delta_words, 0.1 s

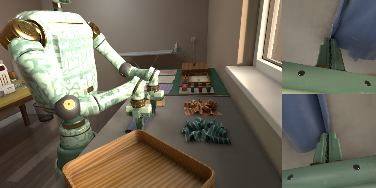R -38 434 758, 0 100 0, 95 0 -30, 3. L 39 434 949, -1 100 0, -94 -1 34, 2. Base. Camera 454, -3 33 95, 100 8 0

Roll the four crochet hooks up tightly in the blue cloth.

R left 1 down 1 away 1 tipaway 0 open 12 L left 1 down 1 tipaway 0 open 13 B500500500
